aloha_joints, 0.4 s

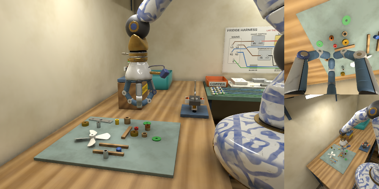R joints 22 26 19 114 -13 42 -48, 473 -47 90, 0 -1 -100, 60 80 -1, 10, tips 0 -13 133, 11 7 133, -11 6 132. Torso joints 491. Base. Camera 211 558 290, 37 -90 -24, -92 -38 -1
[0.378, 0.457, 0.325, 1.986, -0.228, 0.734, -0.837, 0.07, 0.000, -0.013, 0.133, 0.011, 0.007, 0.133, -0.011, 0.006, 0.132, 0.491, 0.000, 0.000, 0.000]

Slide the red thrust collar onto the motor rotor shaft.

[0.318, 0.565, 0.292, 1.985, -0.276, 0.622, -0.777, 0.07, 0.000, -0.013, 0.132, 0.012, 0.007, 0.133, -0.012, 0.007, 0.132, 0.491, 0.000, 0.000, 0.000]
